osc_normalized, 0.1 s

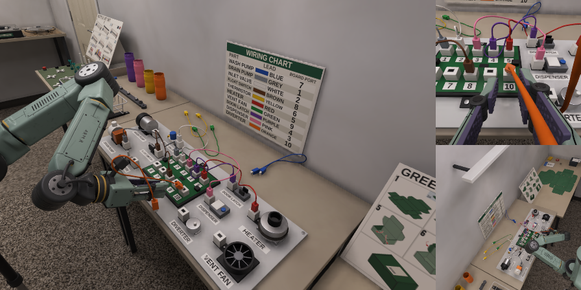R 565 -290 956, 88 -3 -48, -2 -100 3, 26. Base. Camera 340 -770 1450, 56 60 -57, 74 -67 3

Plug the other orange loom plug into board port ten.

[-0.013, 0.055, 0.015, 0.000, 0.000, 0.000, 0.56, -0.002, 0.001, 0.000]
